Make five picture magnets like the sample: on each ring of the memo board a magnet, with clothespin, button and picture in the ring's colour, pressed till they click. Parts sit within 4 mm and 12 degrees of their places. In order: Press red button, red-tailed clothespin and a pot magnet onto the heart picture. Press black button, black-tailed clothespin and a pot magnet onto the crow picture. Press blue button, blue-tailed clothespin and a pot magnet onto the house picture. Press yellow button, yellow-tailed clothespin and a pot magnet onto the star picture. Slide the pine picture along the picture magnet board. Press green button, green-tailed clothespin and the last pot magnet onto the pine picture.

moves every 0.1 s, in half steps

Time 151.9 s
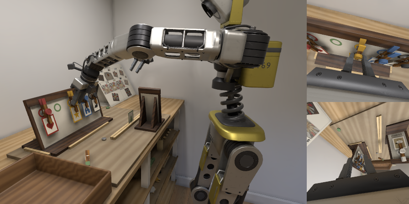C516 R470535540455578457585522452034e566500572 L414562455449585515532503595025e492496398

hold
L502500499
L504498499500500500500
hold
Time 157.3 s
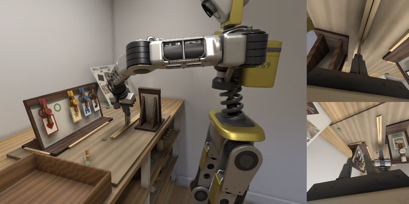C516 R470535540455578457585522452034e566500572 L470582474517588544405503532000e491507392

L482500443
L483500445
L483500453
L488500466
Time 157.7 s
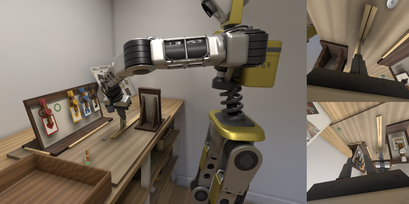C516 R470535540455578457585522452034e566500572 L466582463517588544405503532000e491506383

L493500481
L497500492
hold
hold
R496496501512496504500 L500500500500500500534
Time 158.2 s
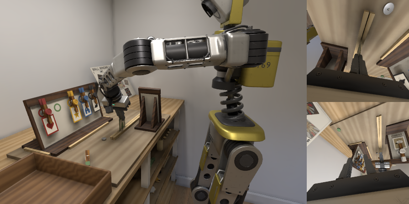C516 R470535540455578457585522452034e566500572 L465582461517588543405503532000e491507381

R492494503528490507500 L499496498
R482508502541486507500 L496478489
R467530503549482506500 L491460480501502502500
R452552502551480505500 L491462480504514511500
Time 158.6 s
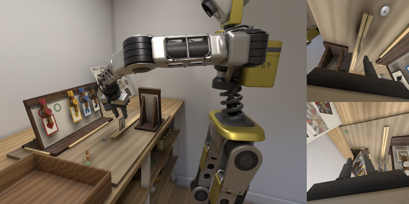C516 R466537541455586475587537469034e561501571 L465578459517588544405502532034e491504378

R445568500550480504500e436514487 L495474479506530523500
R441576500549482500500e429514480 L495474462509546537500e508476451
R439576500546482499500 L494466441510554545500
R441580500544484497500 L493460420508556546500
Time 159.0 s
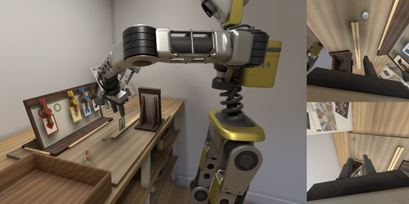C516 R454553541456590501590544497034e545505567 L463571451508589545422477559034e493499367

R443582501541484496500 L495458408506554542500
R443580501540484492500 L498458403503550539500
R444582503541484490500 L497458401501546538500e550478412
R444582505543484489500 L497460401500544536500
